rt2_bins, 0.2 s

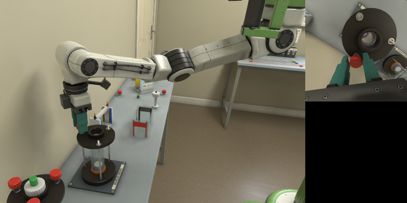R 903 391 203, 0 0 -100, -77 63 0, 32. Base. Camera 546 929 619, 20 -86 -46, -97 -25 5

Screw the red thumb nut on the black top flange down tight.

0 128 128 129 128 128 215 169 128 128 128
